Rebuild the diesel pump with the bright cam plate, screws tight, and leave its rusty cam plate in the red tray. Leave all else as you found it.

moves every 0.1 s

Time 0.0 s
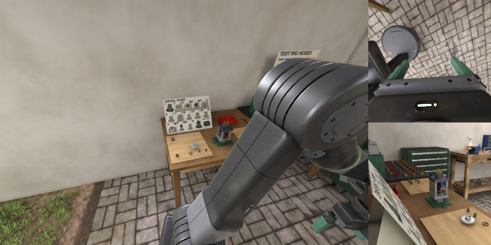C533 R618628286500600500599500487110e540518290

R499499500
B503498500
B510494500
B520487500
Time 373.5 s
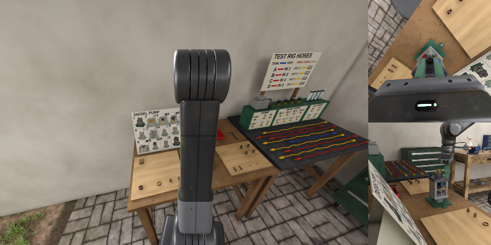C533 R526635381500600500410500544020e508514315

hold
hold
hold
R500500500500504500500
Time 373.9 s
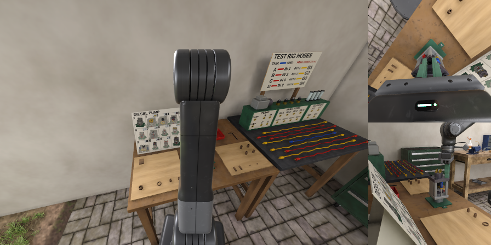C533 R526635381500600500411500545012e508514315

R500500500500523500500
R500500500501543500500
R501500499501552500500
R501500499500553500500
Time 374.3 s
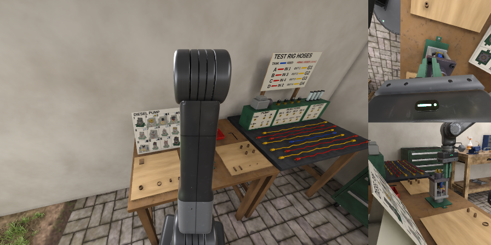C533 R526635381500600500456500590012e508514315

R501500499500554500500
R501500499500554500500
R501500499500554500500
R501500498500554500500
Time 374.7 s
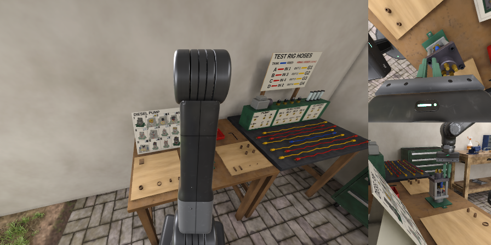C533 R526635381500600500527500596012e508514315

R501500498500554500500
R501500498500554500500
R501500498499553500500
R501500498499553501500
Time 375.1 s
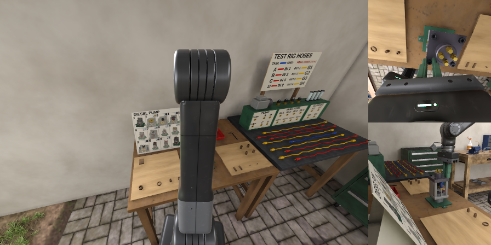C533 R526635381500600500593500536012e508514315

R500500498500554500500
R500500498500554500500
R500500498500554500500
R500500497500554501500
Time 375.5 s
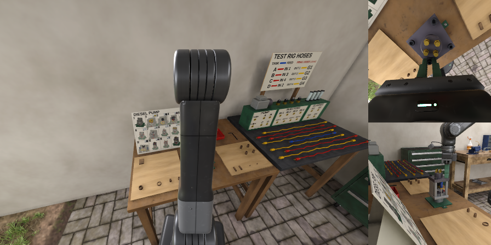C533 R526635381500600501589500455012e508514315

R500500498500554501500
R500500498499554500500
R499500498499554500500
R499500498500554500500
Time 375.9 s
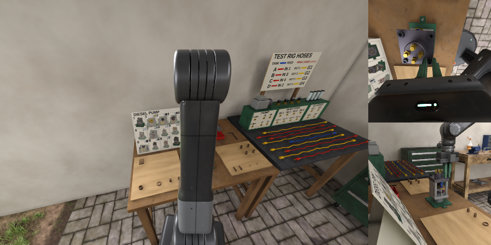C534 R525641378500600500527500404012e508520312

R499500498500553501500
R499500498500553501500
R499500499500554500500
R499500499500554500500
